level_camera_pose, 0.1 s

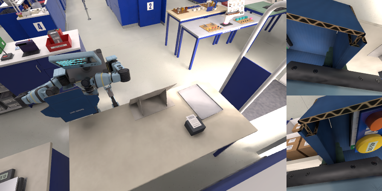R -701 907 594, 15 90 -41, 94 0 35, 9. L -462 906 685, 16 89 -42, 94 0 34, 9. Base. Camera 1065, -4 76 65, 100 5 0
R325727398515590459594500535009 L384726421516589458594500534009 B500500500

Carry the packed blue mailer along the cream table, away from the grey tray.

R325727398515590459594501535000 L385726422515589458594500534007 B501479500
